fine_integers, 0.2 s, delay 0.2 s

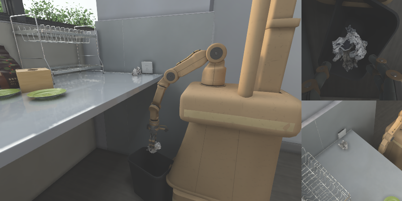R 365 11 409, 4 1 -100, -12 99 1, 61, tips 0 -42 127, 10 35 128, -10 31 129. Camera 60 829 957, 35 -89 -30, -93 -36 -1
36491,1096,40933,-1836,30957,154,6075,0,-4235,12686,967,3461,12803,-967,3098,12871

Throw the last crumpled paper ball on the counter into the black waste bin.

33813,-2905,44385,-640,31852,1240,10590,0,-6330,12241,967,6266,12288,-967,6173,12320
